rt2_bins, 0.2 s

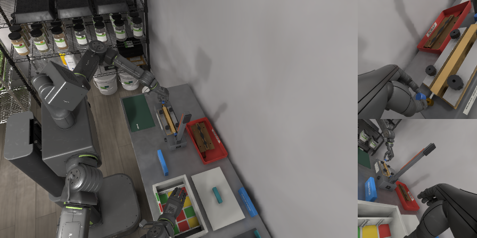R 365 -339 1042, 31 33 -89, 61 65 45, 81, tips 13 -11 103, 18 89 104, 3 89 105, -11 90 102, -24 88 86. L 521 267 950, 0 0 -100, -94 35 0, 4, tips 13 -28 104, 13 -50 105, 6 -38 53, -8 -36 47, -18 -35 43. Base. Camera 232 -575 1978, 26 54 -80, 93 -35 7

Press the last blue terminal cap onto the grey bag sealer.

0 128 128 128 128 128 128 0 128 128 128 128 128 128 128 128 128 128 128 128 128 128 128 128 128 122 128 128 128 255 128 128 128 128 128 128 128 128 128 128 128 128 128 128 128 128 128 128
